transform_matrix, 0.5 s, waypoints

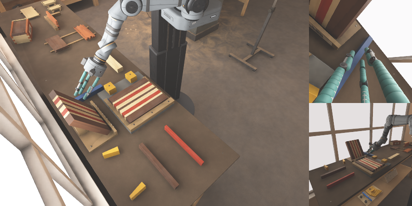R 100 -684 46, 13 -70 -70, 12 -69 72, 40. Base. Camera 916 -710 863, -54 32 -78, 51 86 0
matrix: 0.983 0.121 0.134 0.100 0.181 -0.688 -0.703 -0.684 0.007 0.715 -0.699 0.046; gripper: 0.040
base: 0.000 0.000 0.000

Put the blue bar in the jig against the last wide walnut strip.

matrix: 0.983 0.121 0.134 0.100 0.181 -0.686 -0.705 -0.684 0.007 0.717 -0.697 0.040
